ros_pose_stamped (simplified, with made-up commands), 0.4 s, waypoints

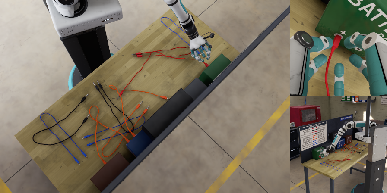R 404 649 91, 73 28 -62, 16 -96 -25, 41, tips 0 -28 146, 26 -9 146, 16 23 146, -17 24 147, -28 -10 146. Base. Camera 868 15 1351, -27 15 -95, 37 93 4
pose: {position: {x: 0.4036, y: 0.6495, z: 0.0913}, orientation: {x: -0.899, y: -0.021, z: -0.411, w: 0.148}}
gripper: {position: 0.0411}
thumb: {thumb_x: 0.0000, thumb_y: -0.0282, thumb_z: 0.1460}
index: {index_x: 0.0264, index_y: -0.0086, index_z: 0.1464}
middle: {middle_x: 0.0163, middle_y: 0.0227, middle_z: 0.1461}
ring: {ring_x: -0.0165, ring_y: 0.0244, ring_z: 0.1467}
little: {little_x: -0.0280, little_y: -0.0097, little_z: 0.1463}
base: {forward: 0.0000, left: 0.0000, turn_left: 0.000}

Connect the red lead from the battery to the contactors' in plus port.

pose: {position: {x: 0.3956, y: 0.6455, z: 0.1024}, orientation: {x: -0.898, y: -0.017, z: -0.415, w: 0.145}}
gripper: {position: 0.0450}
thumb: {thumb_x: 0.0000, thumb_y: -0.0299, thumb_z: 0.1461}
index: {index_x: 0.0284, index_y: -0.0097, index_z: 0.1468}
middle: {middle_x: 0.0180, middle_y: 0.0247, middle_z: 0.1463}
ring: {ring_x: -0.0181, ring_y: 0.0251, ring_z: 0.1468}
little: {little_x: -0.0297, little_y: -0.0100, little_z: 0.1465}
base: {forward: -0.0002, left: -0.0001, turn_left: 0.000}
